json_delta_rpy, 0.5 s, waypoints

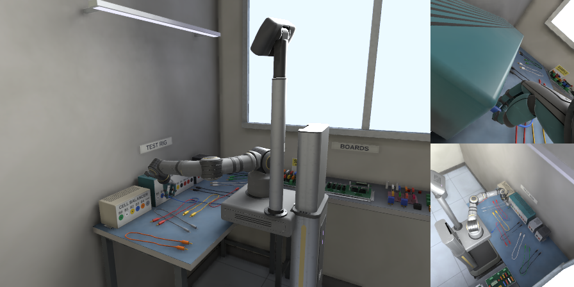R 525 114 52, 14 3 -99, -12 -99 -5, 7, tips 11 30 105, 18 49 106, 4 49 105. Base. Camera -378 1134 625, 50 -84 -22, -86 -51 -2

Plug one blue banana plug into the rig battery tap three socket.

{"arm": {"position": {"x": 11.2, "y": -0.2, "z": 0.4}, "grip": 0.00, "thumb": {"thumb_x": 2.5, "thumb_y": 12.1, "thumb_z": -4.1}, "index": {"index_x": -0.9, "index_y": -9.2, "index_z": -3.1}, "middle": {"middle_x": 0.1, "middle_y": -3.5, "middle_z": -1.3}}, "base": {"forward": 0.1, "left": 0.1, "turn_left": 0.0}}
